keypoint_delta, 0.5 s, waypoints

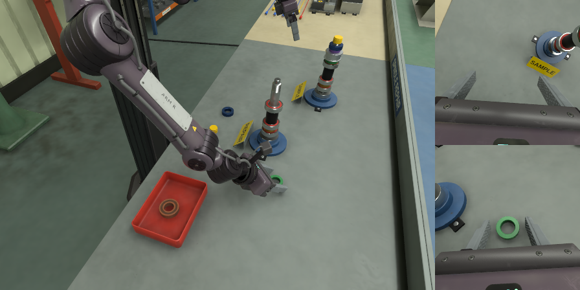R 154 638 496, 70 64 32, 41 0 -91, 61. L 274 456 1053, 34 94 1, 2 0 -100, 110. Base. Camera 1477, -1 71 70, 100 1 0

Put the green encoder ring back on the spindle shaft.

R500501500512500473486500529 L499500500 B500500500
